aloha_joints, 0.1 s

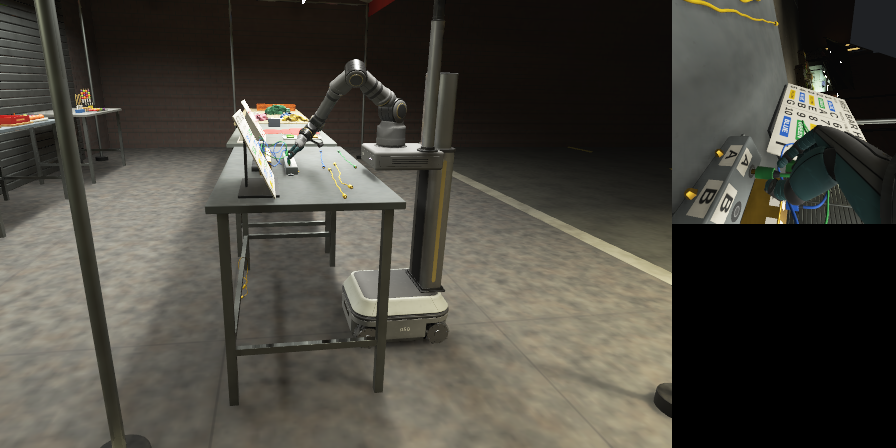R joints -34 51 -52 120 -58 -74 0, 522 22 892, 61 -2 -79, 23 96 16, 10, tips 13 23 104, 12 55 105, 5 37 62. Torso joints 577. Base. Camera 621 1943 1203, -15 -94 -31, -99 15 2
[-0.591, 0.884, -0.905, 2.088, -1.015, -1.291, 0.001, 0.13, 0.013, 0.023, 0.104, 0.012, 0.055, 0.105, 0.005, 0.037, 0.062, 0.577, 0.000, 0.000, 0.000]

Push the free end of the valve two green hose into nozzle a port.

[-0.637, 0.882, -0.917, 2.107, -0.988, -1.236, -0.045, 0.13, 0.013, 0.023, 0.104, 0.012, 0.055, 0.105, 0.005, 0.037, 0.062, 0.577, 0.000, 0.000, 0.000]
